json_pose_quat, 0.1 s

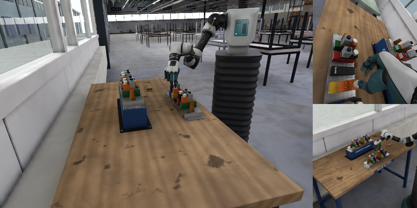R 539 -373 1005, 0 0 -100, 100 -1 0, 24, tips 15 27 125, 24 66 125, 6 66 126, -10 41 66, -21 39 59. Base. Camera 1619 -142 1327, -88 -29 -37, -29 96 -4
{"arm": {"position": [0.539, -0.373, 1.005], "rotation": [0.001, -0.710, -0.704, 0.002], "gripper": 0.024, "thumb": [0.015, 0.027, 0.125], "index": [0.024, 0.066, 0.125], "middle": [0.006, 0.066, 0.126], "ring": [-0.010, 0.041, 0.066], "little": [-0.021, 0.039, 0.059]}, "base": [0.000, 0.000, 0.000]}

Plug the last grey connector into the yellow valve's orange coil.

{"arm": {"position": [0.538, -0.379, 1.016], "rotation": [0.001, -0.716, -0.698, 0.002], "gripper": 0.041, "thumb": [0.015, 0.018, 0.124], "index": [0.024, 0.075, 0.125], "middle": [0.006, 0.075, 0.126], "ring": [-0.010, 0.040, 0.065]}}
